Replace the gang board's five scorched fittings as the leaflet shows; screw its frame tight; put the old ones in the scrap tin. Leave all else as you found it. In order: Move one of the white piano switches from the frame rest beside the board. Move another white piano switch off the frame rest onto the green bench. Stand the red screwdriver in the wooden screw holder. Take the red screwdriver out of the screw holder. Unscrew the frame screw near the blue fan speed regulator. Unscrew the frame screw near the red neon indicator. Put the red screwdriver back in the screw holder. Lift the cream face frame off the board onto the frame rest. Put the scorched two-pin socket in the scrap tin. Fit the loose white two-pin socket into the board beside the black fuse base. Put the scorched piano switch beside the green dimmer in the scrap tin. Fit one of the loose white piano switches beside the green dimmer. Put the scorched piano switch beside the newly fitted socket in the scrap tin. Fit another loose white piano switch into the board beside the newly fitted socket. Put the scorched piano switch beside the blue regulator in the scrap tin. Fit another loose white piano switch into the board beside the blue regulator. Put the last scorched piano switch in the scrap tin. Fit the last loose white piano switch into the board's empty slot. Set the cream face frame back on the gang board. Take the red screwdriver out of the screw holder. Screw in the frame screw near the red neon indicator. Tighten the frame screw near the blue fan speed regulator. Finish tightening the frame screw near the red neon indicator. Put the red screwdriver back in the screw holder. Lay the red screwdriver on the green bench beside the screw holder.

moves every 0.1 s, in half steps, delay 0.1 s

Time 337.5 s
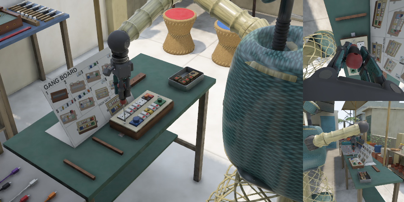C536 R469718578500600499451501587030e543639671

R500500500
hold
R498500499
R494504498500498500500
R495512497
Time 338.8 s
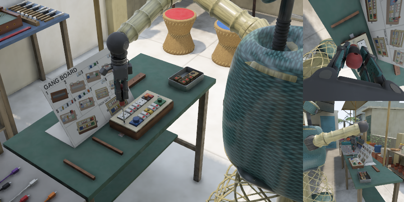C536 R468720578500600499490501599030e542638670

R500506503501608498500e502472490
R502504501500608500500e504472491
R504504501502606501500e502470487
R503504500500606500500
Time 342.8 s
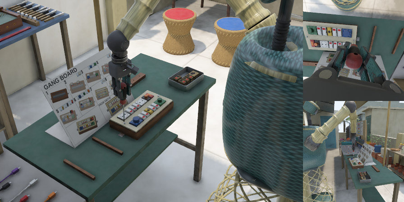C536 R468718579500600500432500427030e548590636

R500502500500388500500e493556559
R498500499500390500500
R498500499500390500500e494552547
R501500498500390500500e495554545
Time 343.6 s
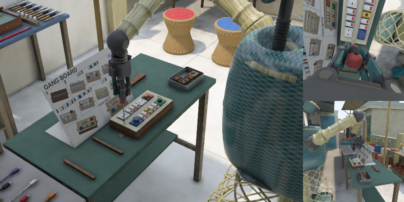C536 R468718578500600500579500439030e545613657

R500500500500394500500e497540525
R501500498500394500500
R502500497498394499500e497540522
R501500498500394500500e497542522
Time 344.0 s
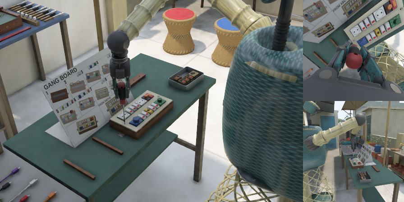C536 R468718578500600500599500514030e544622663

R501500498500396500500
R501500498500394500500e497534515
R500500497500394500500
R501500498500394500500e497536515
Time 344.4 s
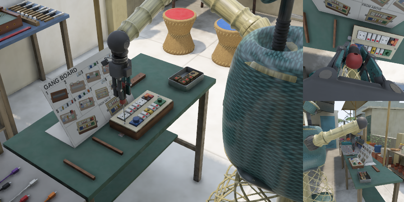C536 R469719578500600500559500581030e544629667

R500500500500394500500
R500500500500394500500e496532512
R500498500500394500500
R503500500500404500500e497526508
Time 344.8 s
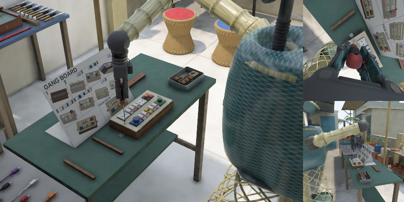C536 R469719578500600500483500599030e543636669

R501500498500444500500
R500500500500482500500
hold
R501500498
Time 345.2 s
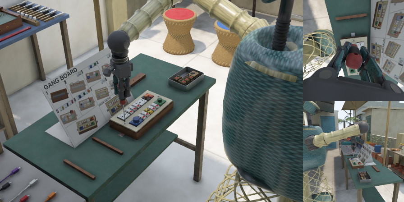C536 R469719578500600500450500587030e543640671

R501500498500500500500
hold
R498500499
R495502497
R495508497
R498514499
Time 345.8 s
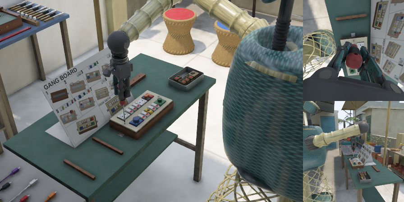C536 R469719578500600500450500587030e542640670

R500512500
hold
hold
R499504502500544500500e502500501
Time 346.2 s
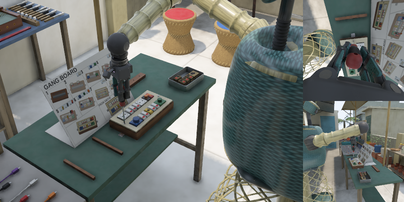C536 R468721578500600500450500587030e542640670

R499506502500588500500
R499504502500604500500e503476492
R499504502500606500500
R500504503500608500500e503476492
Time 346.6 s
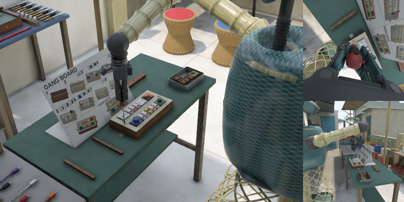C536 R468721578500600500499500600030e542637669

R500504503500608500500
R502504501500606500500e504470488
R502504501500608500500e502472487
R503504500503608500500
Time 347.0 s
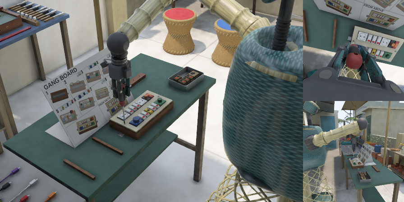C536 R468721579500600499571501570030e543631667

R503504500501606498500e501464481
R503504500500606500500e501468481
R500504500500606500500e501466481
R500504500500606500500
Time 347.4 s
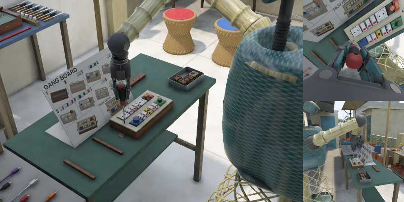C536 R469721579499600500600501498030e544624664

R501504498500606500500e501462474
R501504498500606500500
R500504497500606500500e500458468
R498504499501608498500e500458466
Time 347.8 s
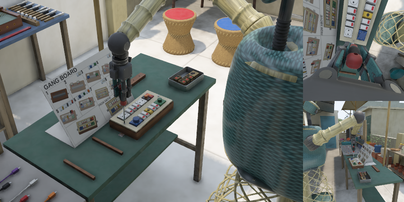C536 R469721579499600500569500427030e545615659

R500504497501610498500e500456461
R500504497502612501500e501452457
R501504498502610501500
R500504500502612501500e502446448
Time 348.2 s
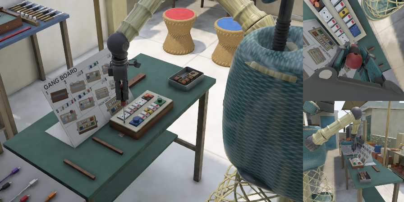C536 R469720578500600500493500400030e545605651

R498504499503612500500
R498504499503612500500e502446435
R500504500503612500500
R500504500503610500500e503446423
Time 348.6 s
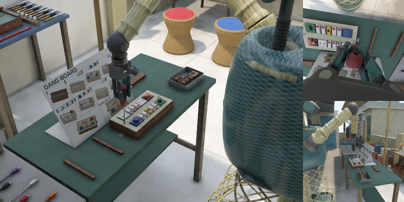C536 R468720578501600499421500438030e546594640

R500504500503610500500e500448417
R500504500504612498500e500450410
R500504500504612498500e500452402
R503504500504612498500e498458398
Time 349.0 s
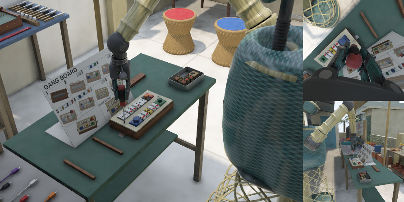C536 R468720578500600498401500517030e547584625

R503504500504612498500e498462396
R503502500504596498500
R501494498504554498500
R501486498504506498500e507488463
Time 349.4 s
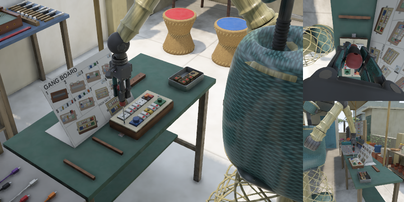C536 R468720579499600498443501582030e548576606

R503486500502456497500e504498505
R502494501500422500500e500514552
R499500502498404499500
R500502503498394499500e495534590
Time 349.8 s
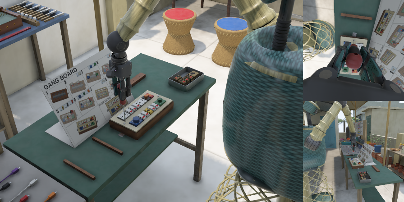C536 R468718578500600500425500567030e549575606

R500498500499390502500e498540594
R501498498499390502500
R500500500500390500500e494550584
R500500500500390500500
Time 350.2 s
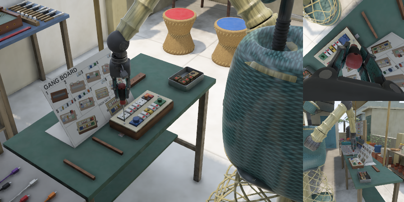C536 R469718578500600500400500491030e548583625

R499500502498388499500e494554574
R500500500498388499500e494556571
R500500497500390500500e494556564
R498500499499390502500
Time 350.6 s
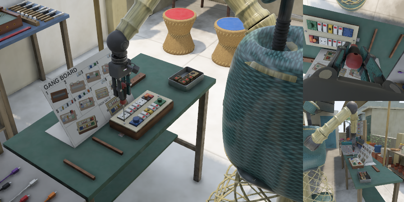C536 R469718579501600500440500420030e547595641

R500500500500390500500e496552551
R501500498500390500500
R500500497500388500500e494552540
R500500497500388500500
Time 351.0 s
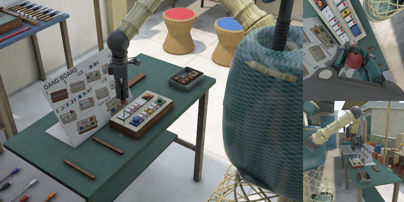C536 R469719579500600500519500402030e546606652

R500500500500390500500e495550535
R500500500500394500500
R501502498500394500500e496544529
R500500497500394500500
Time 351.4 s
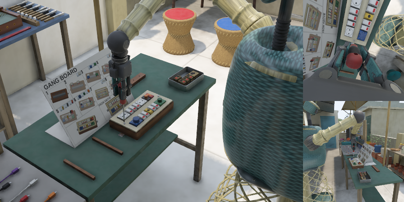C536 R468719579500600500585500447030e545616660

R500498497500394500500e495540521
R500498497500394500500
R501502498500394500500e496540519
R500500500500396500500
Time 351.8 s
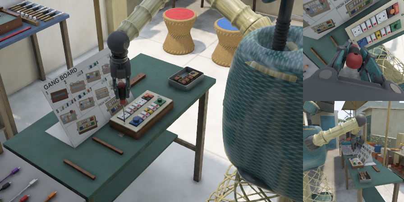C536 R468719578500600500597500524030e544624664

R503500500500396500500e497536515
R501498498500394500500
R501502498500394500500e497536515
R500500500500394500500
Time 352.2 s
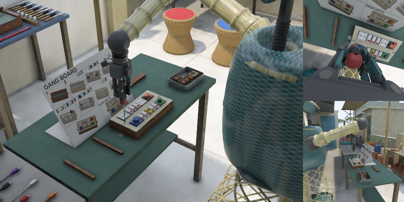C536 R469719578500600500551500586030e544632668

R503502500500394500500e498534513
R501498498500394500500
R501500498500404500500e495526507
R500498497500442500500
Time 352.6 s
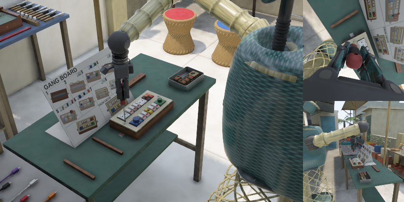C536 R469719578500600499474501597030e543639670

hold
R500500500
hold
hold
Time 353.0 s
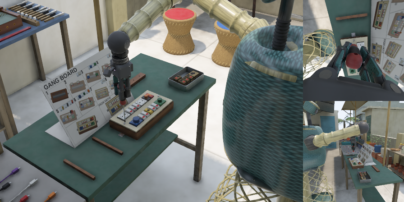C536 R469719578500600499450501587030e543641671

R497502498
R494504498
R497510498500498500500
R500514500
hold
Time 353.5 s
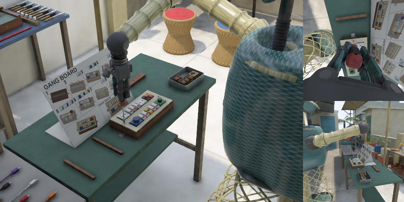C536 R468720578500600499450501587030e542641671

hold
hold
R498506499501544498500e498494496
R500506500501586498500e499484492
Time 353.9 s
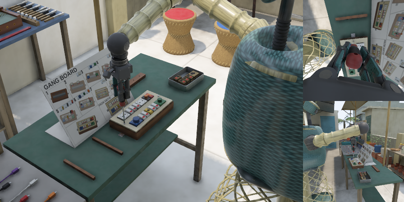C536 R468721578500600499450501586030e542641671

R500506500502602501500e501478491
R502506501500604500500
R500504503500606500500e503474492
R500504503500604500500
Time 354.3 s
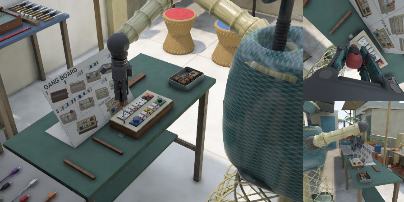C536 R468721578500600499517501599030e543636669

R500504500501574498500e500482493
R500504500501532498500
hold
hold
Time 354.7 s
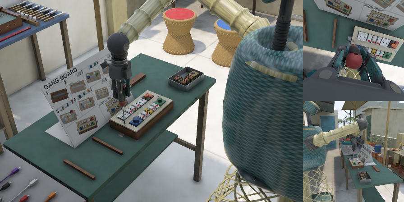C536 R468721578500600500564500577030e543633668

R502504501500546500500
R503504502500590500500e502476490
R503504502501606498500
R502504501501604498500e502468484
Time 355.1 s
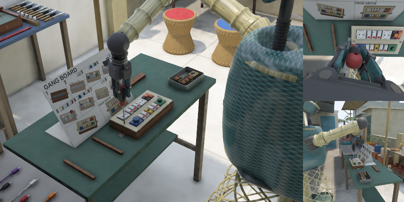C536 R468721579499600499585501553030e544630667

R502504501501572498500
R501504498501530498500
R500504500
hold
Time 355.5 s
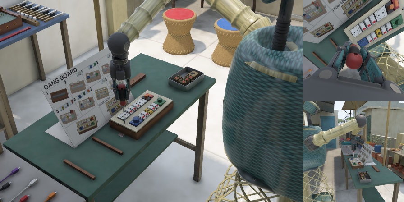C536 R468721579499600500600501504030e544625665

R502504501500504500500
R502504501500536500500
R503504500501578498500e500472483
R501504498501602498500e499468477
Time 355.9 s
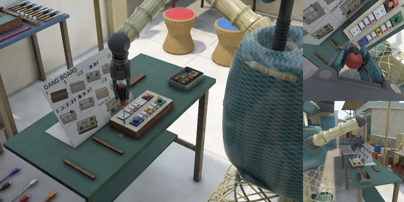C536 R469721579499600499600501494030e545624664

R501504498501608498500e500464476
R501504498501582498500
R501504498500538500500
R502504501500512500500
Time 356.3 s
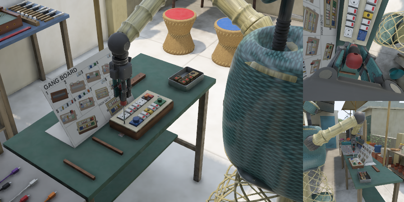C536 R469721579500600500573500432030e545617660

hold
R500504500
R501504498501530498500e497492490
R501504498501572498500
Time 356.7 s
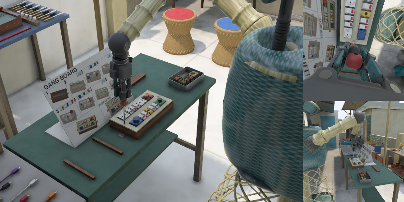C536 R469721579499600500570500429030e545616660

R501504498501576498500e499470477
R501504498501542498500
hold
hold
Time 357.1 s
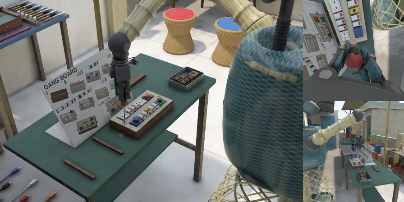C536 R469721579500600500537500407030e545611656

R502504501500504500500
hold
R500504500
R500504500501528498500
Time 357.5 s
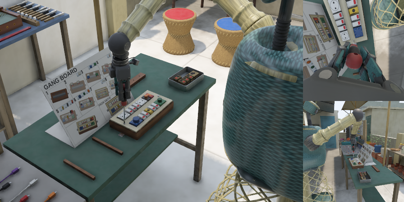C536 R469721579499600500536500407030e545611657

R501504498501572498500e500470473
R501504498501578498500
R501504498501544498500
hold
